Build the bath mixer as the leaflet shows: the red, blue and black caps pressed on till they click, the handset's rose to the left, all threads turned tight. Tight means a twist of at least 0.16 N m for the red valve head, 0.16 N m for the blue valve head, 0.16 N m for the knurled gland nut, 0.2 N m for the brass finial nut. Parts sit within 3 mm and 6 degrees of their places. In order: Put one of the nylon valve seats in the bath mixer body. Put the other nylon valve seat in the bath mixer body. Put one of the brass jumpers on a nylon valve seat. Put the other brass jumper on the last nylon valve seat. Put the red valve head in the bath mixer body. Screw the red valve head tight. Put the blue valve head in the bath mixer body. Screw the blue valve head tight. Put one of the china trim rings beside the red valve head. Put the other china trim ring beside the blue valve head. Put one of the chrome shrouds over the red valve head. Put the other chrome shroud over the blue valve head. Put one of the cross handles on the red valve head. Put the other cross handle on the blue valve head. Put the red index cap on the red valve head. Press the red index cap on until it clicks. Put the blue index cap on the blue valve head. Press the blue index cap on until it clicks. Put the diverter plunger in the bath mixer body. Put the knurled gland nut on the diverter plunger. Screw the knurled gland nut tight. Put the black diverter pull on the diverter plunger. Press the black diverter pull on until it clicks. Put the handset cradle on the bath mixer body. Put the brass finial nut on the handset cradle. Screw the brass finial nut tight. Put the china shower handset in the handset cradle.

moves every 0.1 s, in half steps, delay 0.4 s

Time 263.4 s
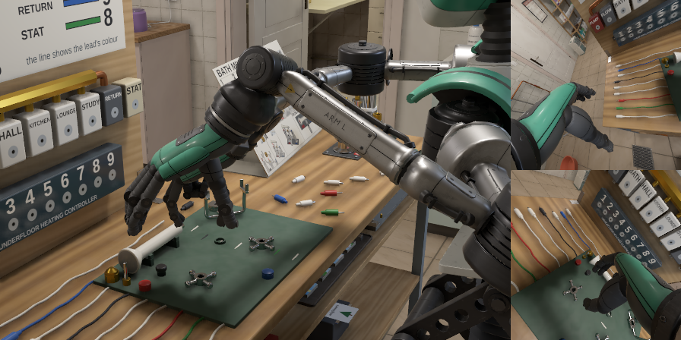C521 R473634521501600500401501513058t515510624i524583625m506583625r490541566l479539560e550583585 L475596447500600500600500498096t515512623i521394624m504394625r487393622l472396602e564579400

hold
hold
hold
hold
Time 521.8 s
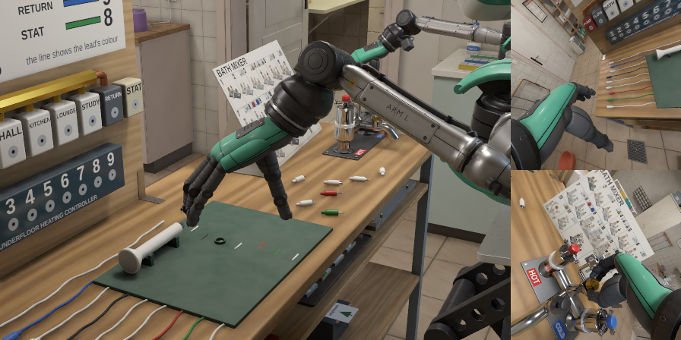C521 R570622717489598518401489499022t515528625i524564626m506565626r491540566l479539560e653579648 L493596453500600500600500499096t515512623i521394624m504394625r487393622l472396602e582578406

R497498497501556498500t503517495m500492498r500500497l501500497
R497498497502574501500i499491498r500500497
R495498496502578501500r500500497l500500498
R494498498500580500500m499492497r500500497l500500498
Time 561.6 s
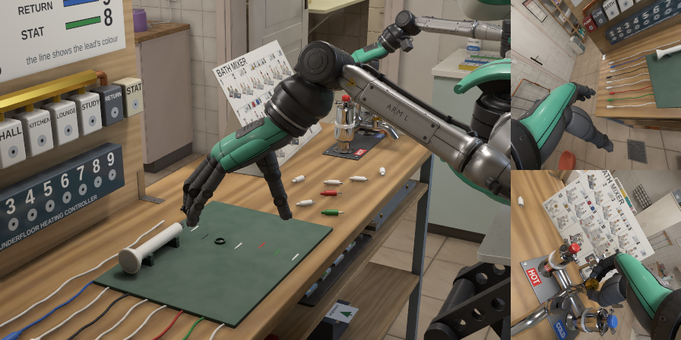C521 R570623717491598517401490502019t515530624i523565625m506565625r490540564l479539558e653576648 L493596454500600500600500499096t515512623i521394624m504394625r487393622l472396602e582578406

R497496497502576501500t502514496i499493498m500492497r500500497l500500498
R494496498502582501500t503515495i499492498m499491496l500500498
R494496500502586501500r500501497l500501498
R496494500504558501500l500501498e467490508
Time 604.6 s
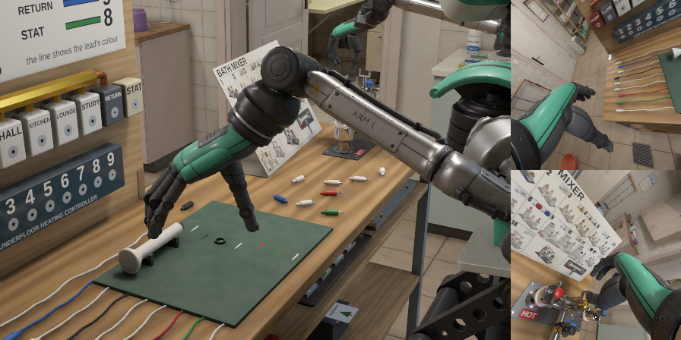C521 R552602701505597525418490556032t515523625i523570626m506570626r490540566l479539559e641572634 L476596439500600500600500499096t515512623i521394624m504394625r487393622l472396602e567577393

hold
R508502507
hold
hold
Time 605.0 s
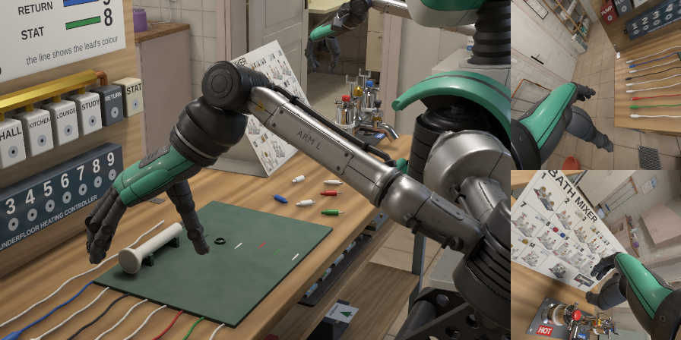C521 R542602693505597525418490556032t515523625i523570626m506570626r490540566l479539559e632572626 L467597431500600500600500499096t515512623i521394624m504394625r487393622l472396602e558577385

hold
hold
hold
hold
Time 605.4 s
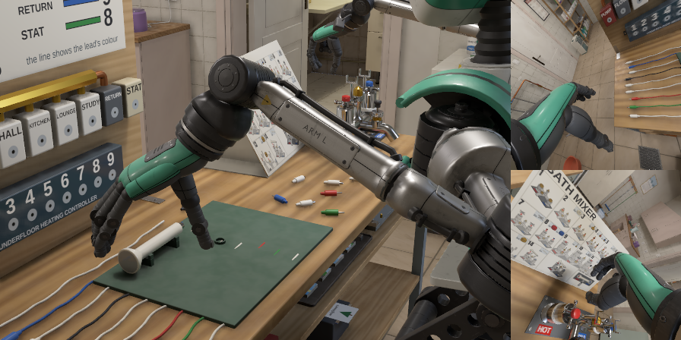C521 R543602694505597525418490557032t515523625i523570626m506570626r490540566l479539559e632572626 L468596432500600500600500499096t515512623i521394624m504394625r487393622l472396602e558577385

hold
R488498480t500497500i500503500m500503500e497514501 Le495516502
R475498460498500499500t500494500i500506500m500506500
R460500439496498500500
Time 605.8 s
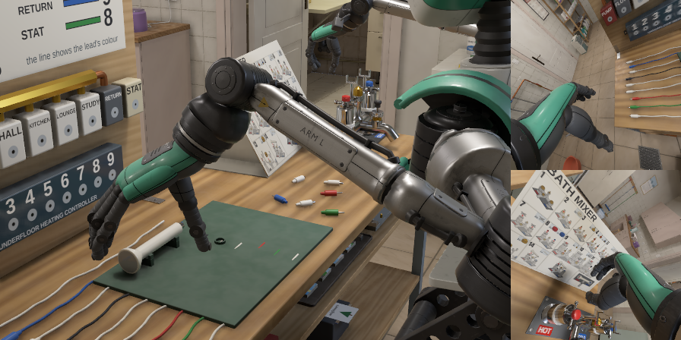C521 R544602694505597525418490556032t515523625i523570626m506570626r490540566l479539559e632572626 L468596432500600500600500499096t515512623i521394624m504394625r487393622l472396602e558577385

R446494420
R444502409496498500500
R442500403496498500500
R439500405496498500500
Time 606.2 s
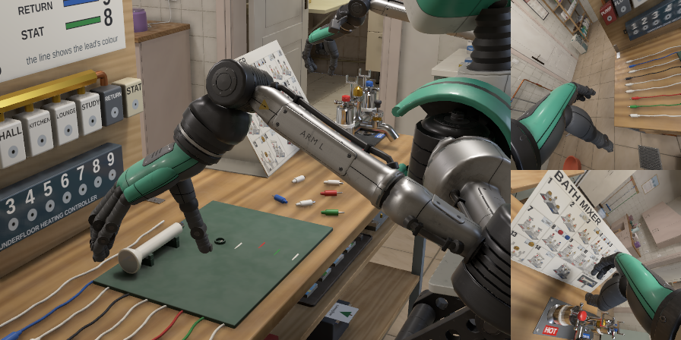C521 R538602686504597523418490556042t515518625i524575626m506575626r490540566l479539559e631574626 L467596432500600500600500499096t515512623i521394624m504394625r487393622l472396602e557579385

R438502406496498500500
R440502407493498501500e457486504
R441500405e453482505
R441498405496498500500e447482503
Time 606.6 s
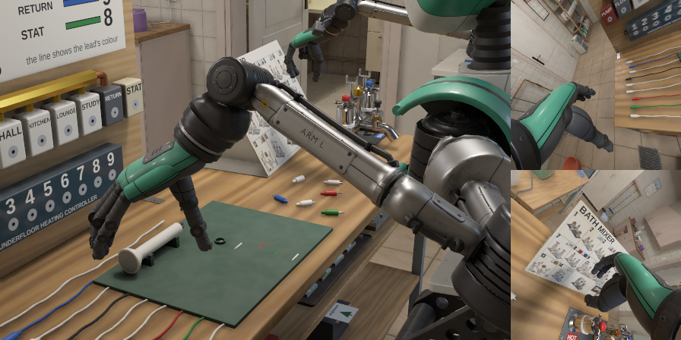C521 R524602663504598521417491555044t515517625i524576626m506576626r490540566l479539559e626573627 L468596432500600500600500499096t515512623i521394624m504394625r487393622l472396602e557579385

R441502405496498500500e442486499
R439500405495498502500e439486495
R439500405494498500500e435484491
R441500405494496500500e429484489
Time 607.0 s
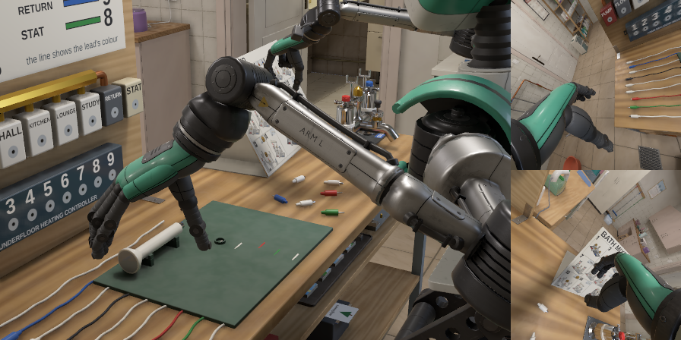C521 R511602643503598517416493554044t515517625i524576626m506576626r490540566l479539559e616569628 L468596432500600500600500499096t515512623i521394624m504394625r487393622l472396602e557578385

R441500405e429486484
R441498405495498502500e426486479
R441502405495498502500e424488474
R441500405495498502500e425488468
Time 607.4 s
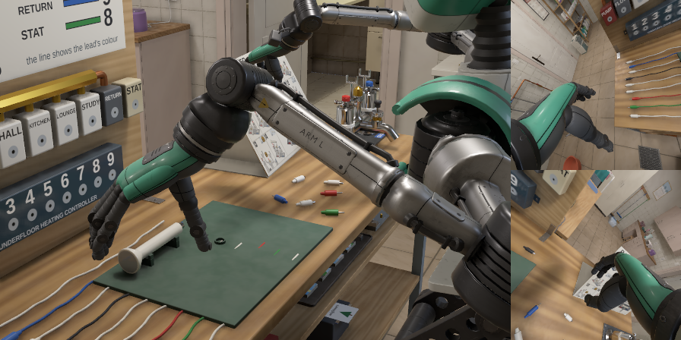C521 R500603625502599514416495553044t515517625i524576626m506576626r490540566l479539559e601566626 L468596432500600500600500499096t515512623i521394624m504394625r487393622l472396602e557579385

R441500405496498500500e422490463
R441500405496498500500e423492456
R439500405495498502500e425490451
R441500405495498502500
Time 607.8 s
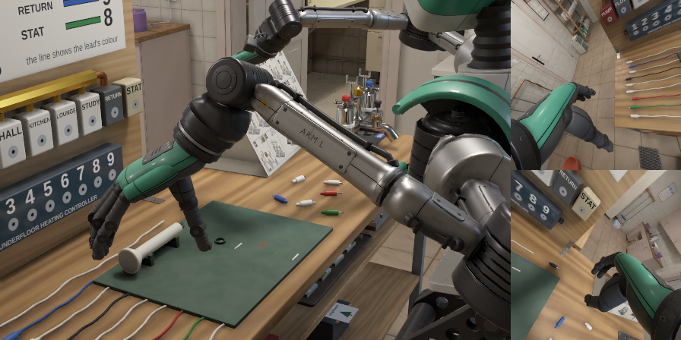C521 R487603604501599510415496552044t515517625i524576626m506576626r490540566l479539559e585563621 L468596432500600500600500499096t515512623i521394624m504394625r487393622l472396602e557578385

R441500405496496500500
R441500405496496500500
R441500405495498502500
R442504408497498503500e444498424
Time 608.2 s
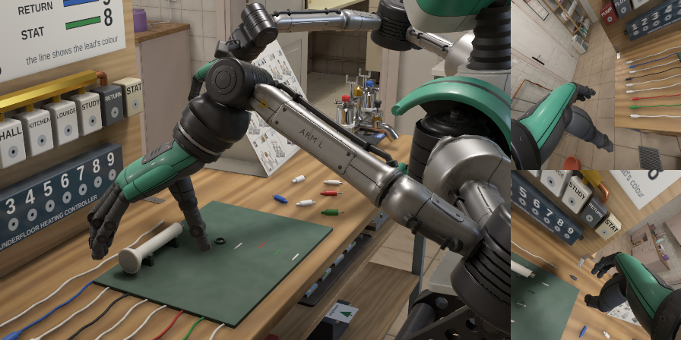C521 R472603581501600506414498551044t515517625i524576626m506576626r490540566l479539559e568561610 L468596432500600500600500499096t515512623i521394624m504394625r487393622l472396602e557579385

R444510409497498503500
R447524416497498503500
R454544428497498503500
R466564445497498503500
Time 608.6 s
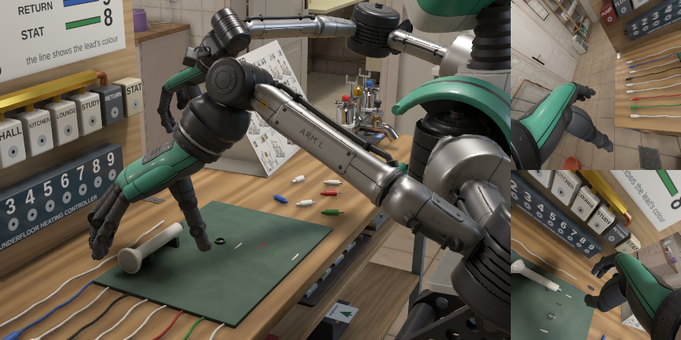C521 R460603563501600503413500550044t515517625i524576626m506576626r490540566l479539559e554562594 L467596432500600500600500499096t515512623i521394624m504394625r487393622l472396602e557579385

R476576463
R486582481e490552483
R494584493
R498584499
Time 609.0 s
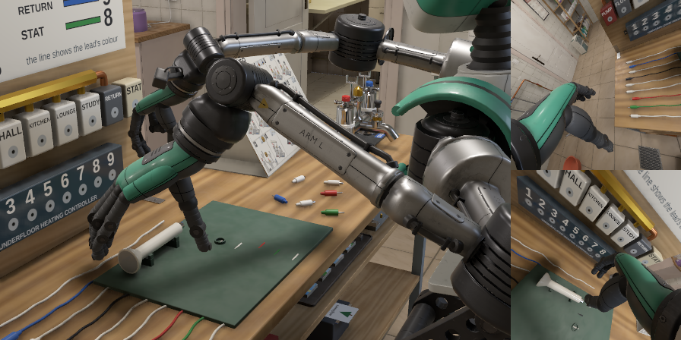C521 R450612547501600501413500549044t515517625i524576626m506576626r490540566l479539559e545567579 L467596432500600500600500499096t515512623i521394624m504394625r487393622l472396602e557579385

R500580500e500554500
R502566501
R502550501
R500526500
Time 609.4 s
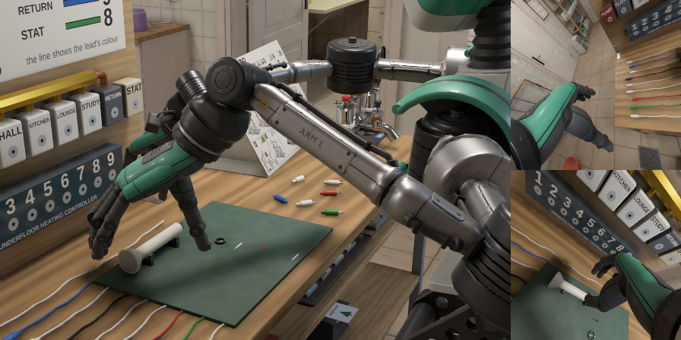C521 R448630544500600500413500548044t515517625i524576626m506576626r490540566l479539559e544578576 L468596432500600500600500499096t515512623i521394624m504394625r487393622l472396602e557578385

hold
hold
hold
hold
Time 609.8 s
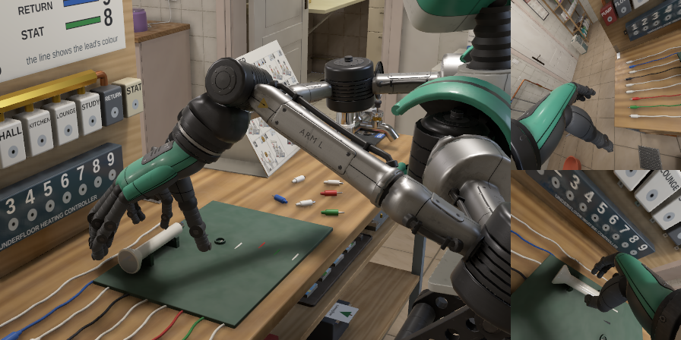C521 R448642544500600501413500549044t515517625i524576626m506576626r490540566l479539559e544585575 L467596432500600500600500499096t515512623i521394624m504394625r487393622l472396602e557579385

hold
hold
R500498500
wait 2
R500498500
hold
R500500500
R498514499498500499500
R496530499
R496544499
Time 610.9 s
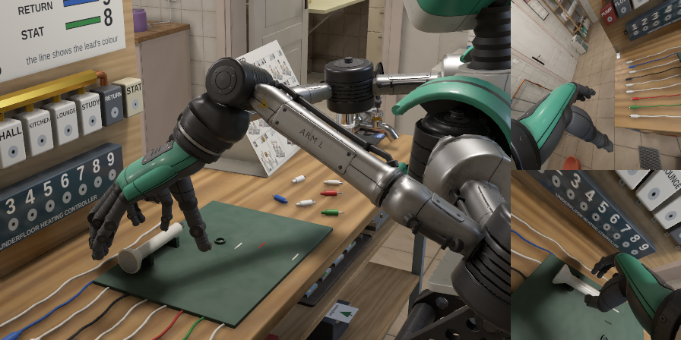C521 R448641544500600501413500549044t515517625i524576626m506576626r490540566l479539559e544585575 L468596432500600500600500499096t515512623i521394624m504394625r487393622l472396602e557579385

R500548500e504538491
R499540502
R500528500
R500514500
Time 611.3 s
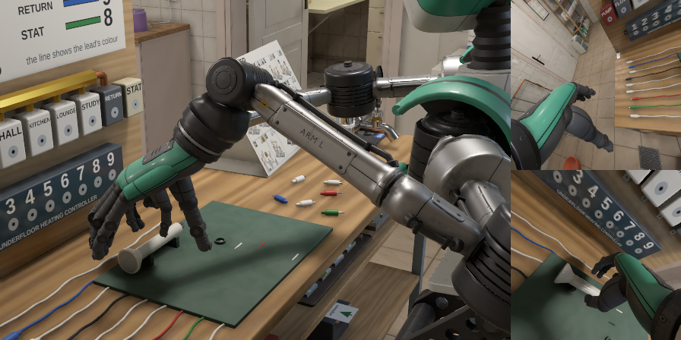C521 R448647544500600500413501548044t515517625i524576626m506576626r490540566l479539559e543588573 L468596432500600500600500499096t515512623i521394624m504394625r487393622l472396602e557579385

hold
hold
Rt500504500i500497500m500497500
Rt500510500i500491500m500491500
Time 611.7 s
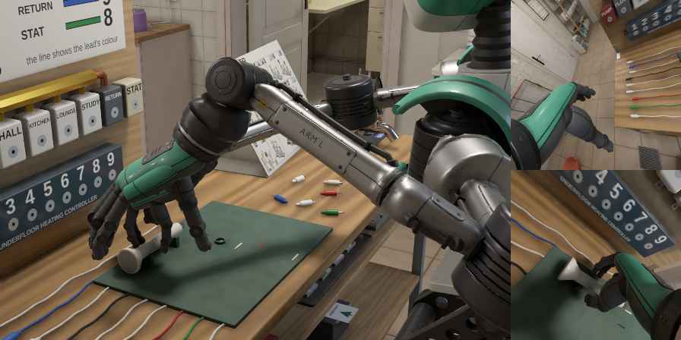C521 R448654544500600500413500549044t515517625i524576626m506576626r490540566l479539559e544593572 L468596432500600500600500499096t515512623i521394624m504394625r487393622l472396602e557578385

Rt500513500i500488500m500487500
Rt500512500i500488500m500488500
Rt500507498i500496499m500496498r500501499
Rt502516494i499493497m500494496r500500498l500500498
R500498500t503527489i498488495m500489494r500500497
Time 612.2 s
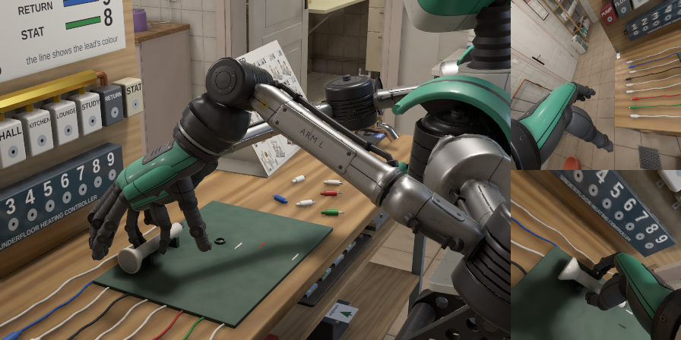C521 R448654544500600500413500549027t515526625i524568626m506568626r490540566l479539559e544593572 L468596432500600500600500499096t515512623i521394624m504394625r487393622l472396602e557578385

R500484500t503528489i498487495m499487494r500500497l501500497
R502468501i498485495m499486494r500500497
R502446501r500500497l501501498
R500428500t503527489r500500497l500500498
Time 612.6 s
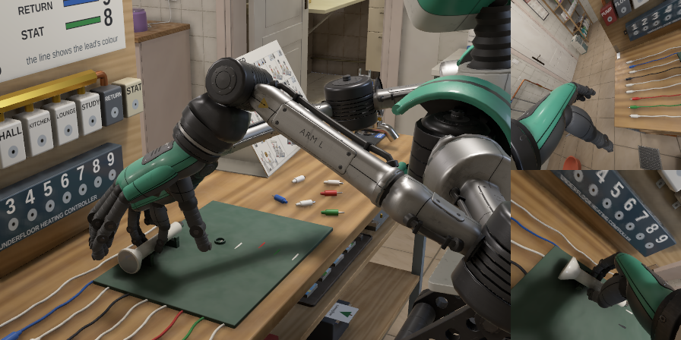C521 R447654544500600500413500549018t515531623i524564625m506564624r490540564l478539558e544593572 L467596432500600500600500499096t515512623i521394624m504394625r487393622l472396602e557578385

R500412500m500487495r500500497l500500498
R502408501
R502406501r500501498l500501498e498452506
R499406502e496450499
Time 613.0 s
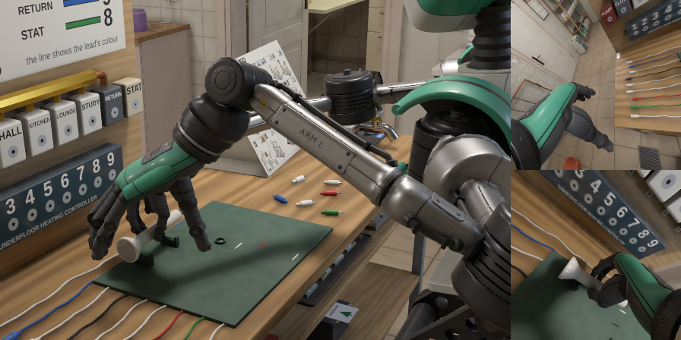C521 R447643544500600500413500549017t515531624i524563625m506563624r490540560l479540555e544589574 L467596432500600500600500499096t515512623i521394624m504394625r487393622l472396602e557578385

R500404500e498450495
R500406500r499501499l500501499e499442491
R500408500e501442487
R502414501e503454488
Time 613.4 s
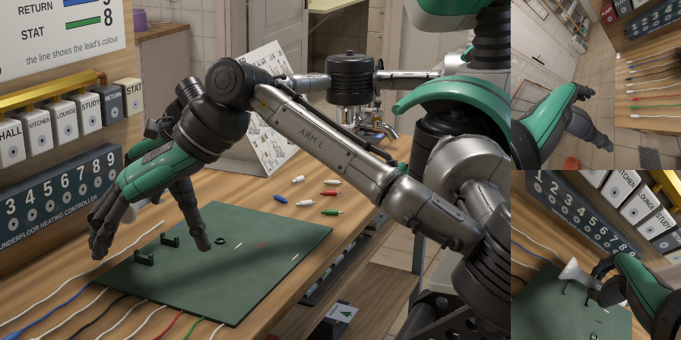C521 R447624544500600500413500549017t515531624i524564625m507564625r490541558l479541552e543579575 L467596432500600500600500499096t515512623i521394624m504394625r487393622l472396602e557578385

R502432501r500501499l500500499e504460489
R500452500e506464490
R500474500e503478493
hold
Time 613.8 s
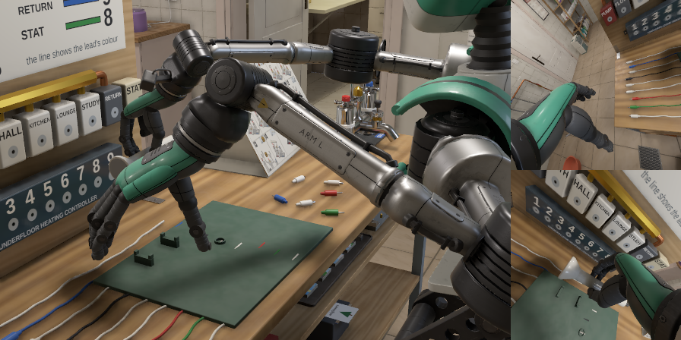C521 R448604544500600500412500548017t515531624i524564625m507564625r490541557l478542552e544568573 L468596432500600500600500499096t515512623i521394624m504394625r487393622l472396602e557579385

hold
hold
B500498500
B500491500
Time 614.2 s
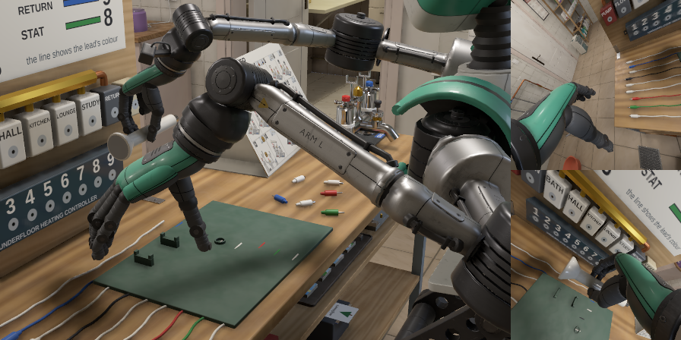C521 R448598544500600500412500548017t515531624i524564625m507564625r490542556l478542551e544563572 L467596432500600500600500499096t515512623i521394624m504394625r487393622l472396602e557579385

B499482500
B498472500
B498462500
B498454500
B497448500
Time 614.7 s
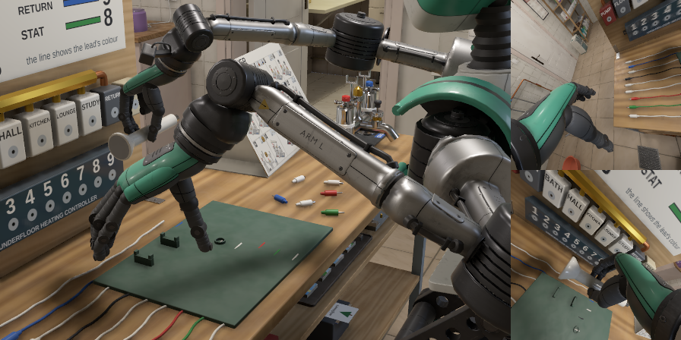C521 R449598546500600500412500548017t515531624i524564625m507564625r490542556l478542551e546563575 L469597434500600500600500499096t515512623i521394624m504394625r487393622l472396602e559579389

B497444500
R502496501 B497440500
B497437500
B496436500
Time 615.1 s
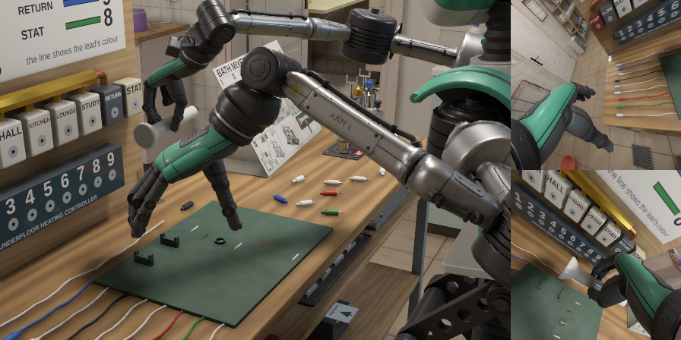C521 R460598563500600500412500548017t515531624i524564625m507564625r490542556l478542551e556563591 L479596451500600500600500499096t515512623i521394624m504394625r487393622l472396602e569579405

B496438500
B497441500
B497445500
B497451500
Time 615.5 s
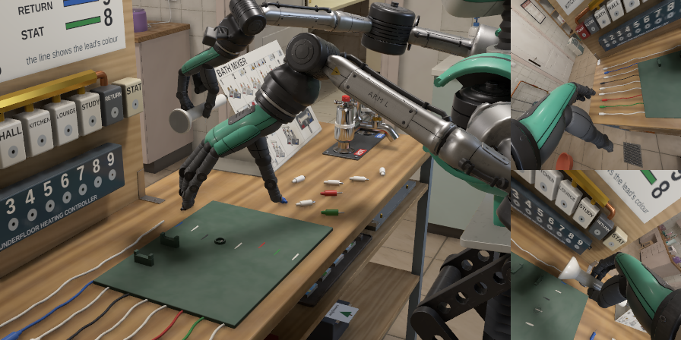C521 R476598589500600500412500548017t515531624i524564625m507564625r490542556l478542551e570563614 L496596477500600500600500499096t515512623i521394624m504394625r487393622l472396602e583579427

B498459500
B499467500
B499476500
B499486500
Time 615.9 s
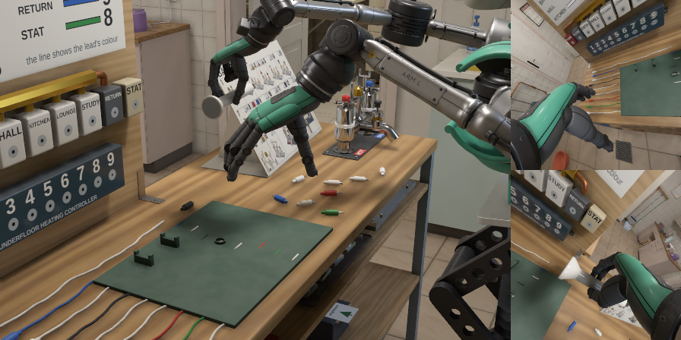C521 R487598607500600499412500548017t515531624i524564625m507564625r490542556l478542551e583563634 L507596495500600500600500499096t515512623i521394624m504394625r487393622l472396602e596579447

hold
hold
hold
hold
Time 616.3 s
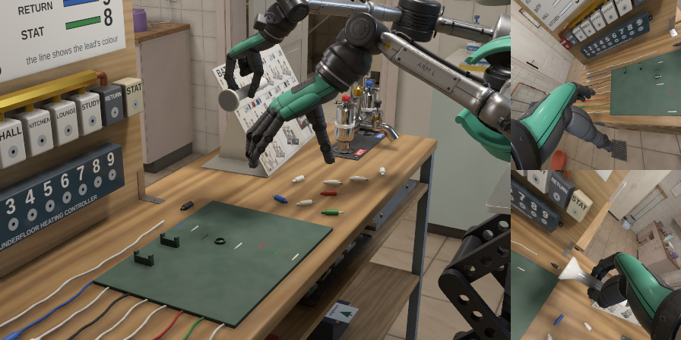C521 R493598617500600499412500548017t515531624i524564625m507564625r490542556l478542551e589563643 L513595505500600500600500499096t515512623i521394624m504394625r487393622l472396602e602579457

hold
hold
hold
hold
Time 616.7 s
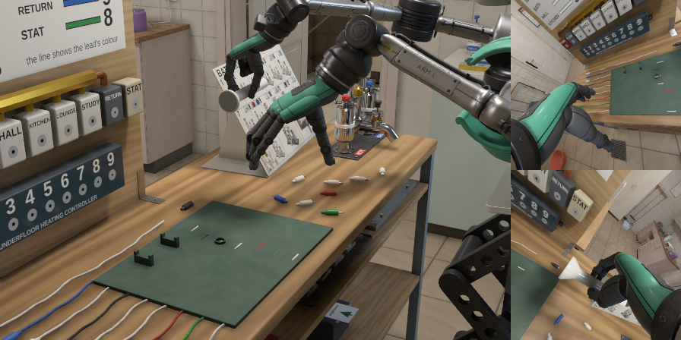C521 R492598615500600500412500548017t515531624i524564625m507564625r490542556l478542551e589563643 L512596503500600500600500499096t515512623i521394624m504394625r487393622l472396602e602579457

hold
hold
R513498516
R527498535
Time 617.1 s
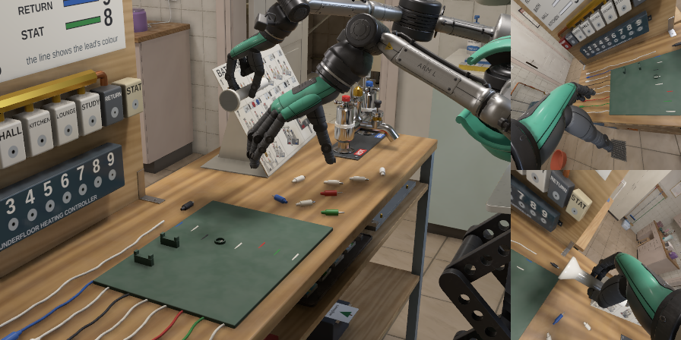C521 R492598616500600500412500548017t515531624i524564625m507564625r490542556l478542551e589563643 L512596504500600500600500499096t515512623i521394624m504394625r487393622l472396602e602579457

R543498558
R555496574500502500500
R564496584e550496595
R567498585498502499500e558496592
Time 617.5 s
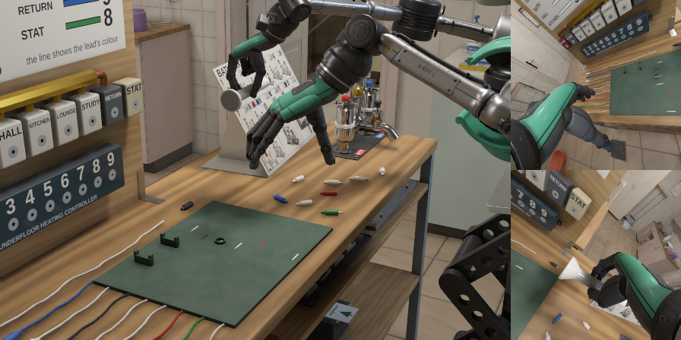C521 R495598619500600500412500548017t515531624i524564625m507564625r490542556l478542551e590563649 L512596503500600500600500499096t515512623i521394624m504394625r487393622l472396602e602579457

R567498585
R567498587499502497500
R567496587
R567498587501502498500
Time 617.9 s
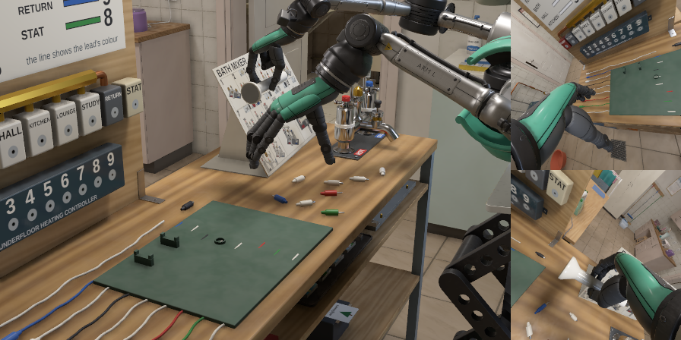C521 R508598636499600500413499550017t515531624i524564625m507564625r490542556l478542551e601563669 L512596504500600500600500499096t515512623i521394624m504394625r487393622l472396602e602578457

R567498587e578504557
R567498587e578502548
R567496587499502497500
R565498584
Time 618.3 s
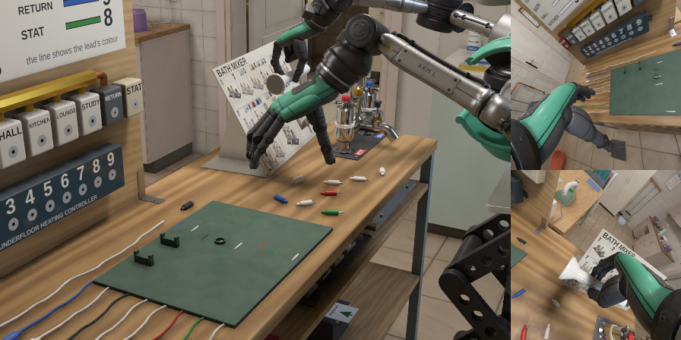C521 R524598657499600500414499551017t515531624i524564625m507564625r490542556l478542551e616566685 L512596504500600500600500499096t515512623i521394624m504394625r487393622l472396602e602579457

R565500584500502500500
R565498586500502500500
R567498587
R565498586501502498500
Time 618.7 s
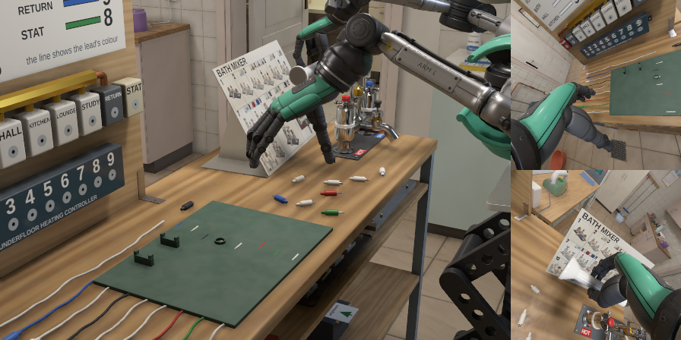C521 R538598675500600500414500552017t515531624i524564625m507564625r490542556l478542551e634568695 L512596504500600500600500499096t515512623i521394624m504394625r487393622l472396602e602578457

R565498584e574506508
R565498584e574504504
R562498581500502500500e569508500
R556500574
